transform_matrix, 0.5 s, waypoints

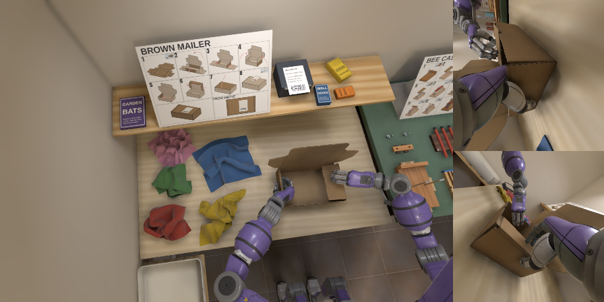R 569 -88 81, 38 38 -84, 9 89 44, 38, tips 16 22 124, 21 74 125, 4 76 125, -13 72 122. L 590 153 29, 76 6 -65, -2 100 7, 5, tips 18 -38 124, 21 -58 125, 4 -58 125, -13 -58 121. Base. Camera 376 407 1216, 32 -3 -95, -13 -99 -1
right matrix: -0.920 0.085 0.382 0.569 0.242 0.892 0.383 -0.088 -0.308 0.445 -0.841 0.081; gripper: 0.038; thumb: 0.016 0.022 0.124; index: 0.021 0.074 0.125; middle: 0.004 0.076 0.125; ring: -0.013 0.072 0.122
left matrix: -0.653 -0.018 0.757 0.590 0.043 0.997 0.061 0.153 -0.756 0.072 -0.650 0.029; gripper: 0.005; thumb: 0.018 -0.038 0.124; index: 0.021 -0.058 0.125; middle: 0.004 -0.058 0.125; ring: -0.013 -0.058 0.121
base: 0.000 0.000 0.000

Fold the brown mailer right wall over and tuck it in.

right matrix: -0.931 0.096 0.353 0.570 0.151 0.980 0.132 -0.080 -0.333 0.176 -0.926 0.068; gripper: 0.034; thumb: 0.015 0.024 0.124; middle: 0.004 0.075 0.125; ring: -0.013 0.071 0.122
left matrix: -0.646 -0.010 0.763 0.590 0.047 0.998 0.052 0.153 -0.762 0.069 -0.644 0.023; gripper: 0.000; thumb: 0.017 -0.052 0.118; index: 0.020 -0.050 0.122; middle: 0.004 -0.056 0.124; ring: -0.012 -0.057 0.120
